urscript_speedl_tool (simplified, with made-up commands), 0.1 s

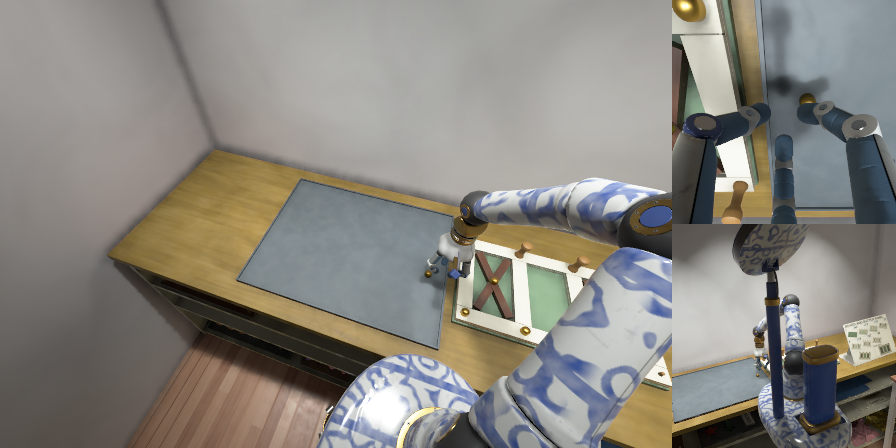R 307 700 407, 0 100 -1, -64 1 77, 28, tips 0 -22 147, 19 11 147, -19 11 147. Base. Camera 776, 0 78 63, 100 0 0

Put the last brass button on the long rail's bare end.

speedl(in_tool([0.033, 0.094, 0.036, 0.00, 0.00, 0.00]), a=5)
rq_move(204)
set_thumb([0.000, 0.000, 0.000])
set_index([0.000, 0.000, 0.000])
set_middle([0.000, 0.000, 0.000])
set_base([0.000, 0.000, 0.00])
